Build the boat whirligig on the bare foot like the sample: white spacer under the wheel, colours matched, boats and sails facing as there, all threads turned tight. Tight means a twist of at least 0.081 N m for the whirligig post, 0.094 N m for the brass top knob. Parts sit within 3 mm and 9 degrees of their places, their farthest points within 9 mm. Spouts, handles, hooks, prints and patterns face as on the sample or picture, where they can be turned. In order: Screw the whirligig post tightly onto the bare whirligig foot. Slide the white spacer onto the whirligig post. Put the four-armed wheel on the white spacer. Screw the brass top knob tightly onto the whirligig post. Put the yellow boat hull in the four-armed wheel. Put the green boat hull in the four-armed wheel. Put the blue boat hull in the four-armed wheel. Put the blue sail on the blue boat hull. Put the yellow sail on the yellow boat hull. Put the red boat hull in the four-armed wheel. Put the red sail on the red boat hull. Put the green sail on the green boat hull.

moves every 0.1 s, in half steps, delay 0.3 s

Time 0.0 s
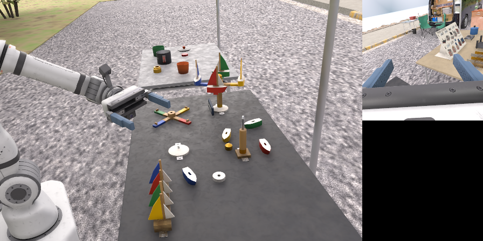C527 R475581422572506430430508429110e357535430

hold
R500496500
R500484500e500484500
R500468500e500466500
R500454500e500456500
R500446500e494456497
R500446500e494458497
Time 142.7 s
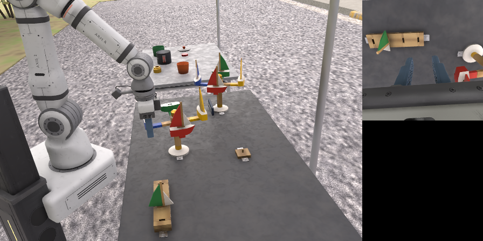C527 R464627475501600501488499599034e394507483

R527570410496504500500
R527580430
R523586452498502500500
R513576475
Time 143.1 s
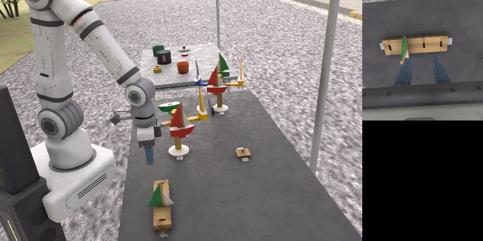C527 R465640455500600501491499600034e410509476

R505556490
R500530498
hold
R502502500
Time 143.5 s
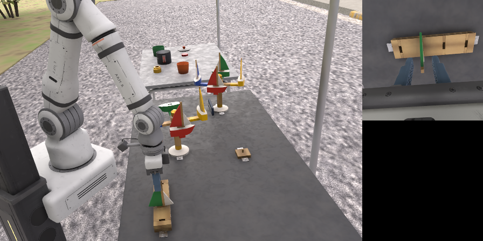C527 R469657444499600500493500600034e429516464

hold
R502502500
R502514500
R502528500
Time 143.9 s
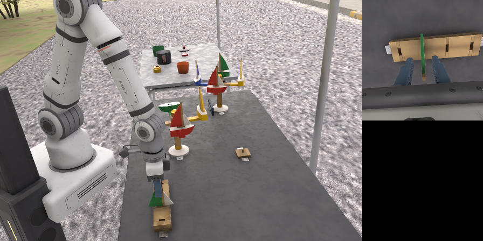C527 R469661444500600499493501600034e433518463

R500538502500502498500
R500540500500502498482
R500534500
R502524500500500500466
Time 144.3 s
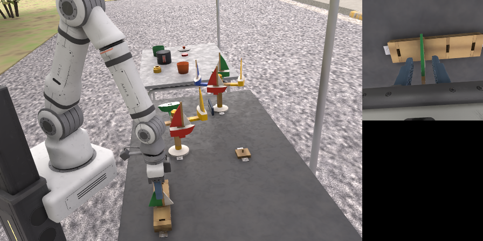C527 R469664444500600499493501600034e435520461

R500514500
hold
R500502500
hold
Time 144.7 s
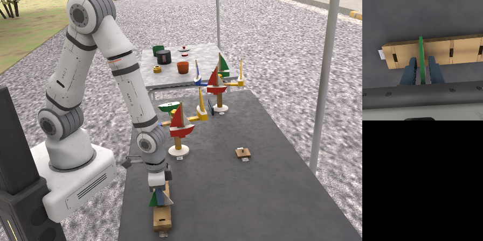C527 R470671444500600499494501600017e441524458

hold
R500498500
R500484500
R500464502500498500500
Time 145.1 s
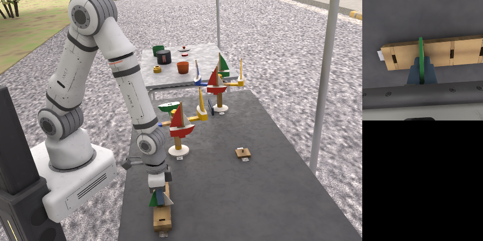C527 R470671444501600499494501600005e442525458

R499436506500494500500
R501416514500486500500
R503404534500468500500
R503404553500450502500
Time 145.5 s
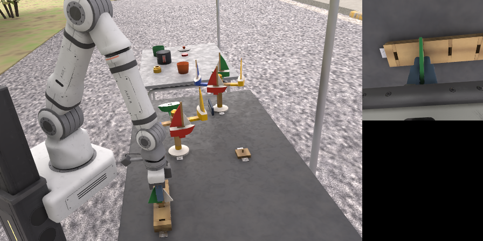C527 R470666444501600499492501600005e439522460

R504414565500436502500
R505428567502430500500
R505440571502428500500
R505446575502428502500
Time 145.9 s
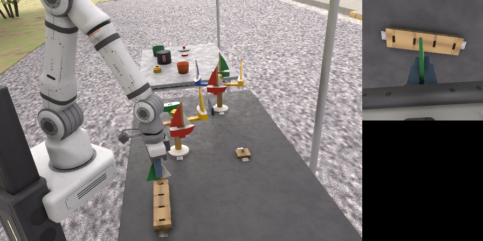C527 R470647452500600499466502594005e422513471

R506450579502430502500
R508454581502430502500
R508458583502428500500
R506462585502428500500
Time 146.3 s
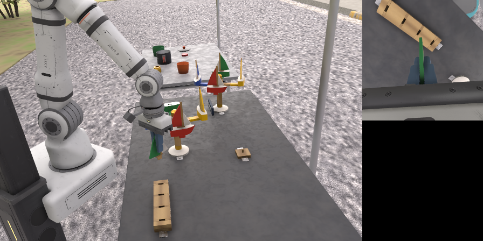C527 R471634467500600499424501565005e409509479

R505466587502428502500
R507468589502430502500
R507472589502430502500
R507474589502428500500
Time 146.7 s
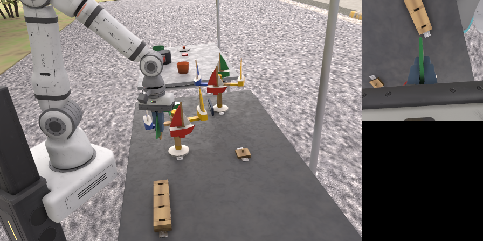C527 R472625485500600499402500519005e401508483

R507478591502428500500
R509480593502430502500
R509482593502430502500
R509486593502428502500
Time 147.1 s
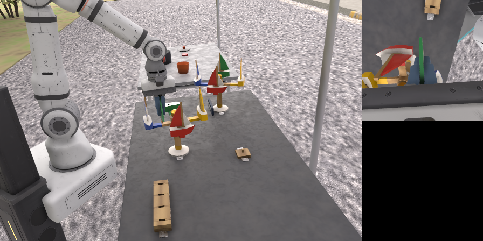C527 R473619503499600498405499468005e400507485

R509490593502428500500
R507492593500430500500
R507496593500430500500
R507500593500430502500
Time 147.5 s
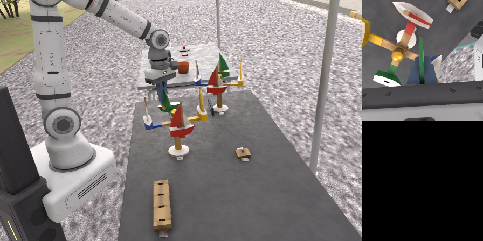C527 R475616523499600498433497425005e404508489

R509508595502428502500
R508516597502430500500
R508532597502440500500
R507546591500454500500
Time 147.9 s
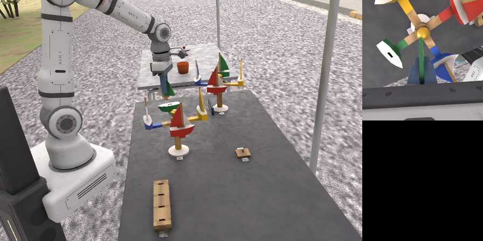C527 R476615542500600496478496402005e410510496

R504552563500472500500
R503546532502488500500
R499526508
hold
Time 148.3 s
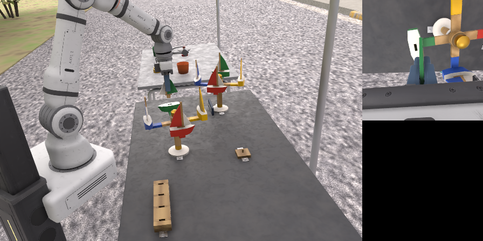C527 R478622562501600496518496402005e418514508

hold
hold
R500506498500500498500
R500514498
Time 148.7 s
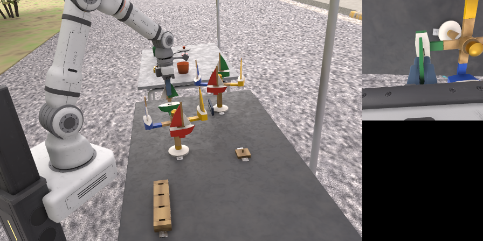C527 R478627564501600497521497402005e422517513

R500516500
R502514500
R500512500
R500512500
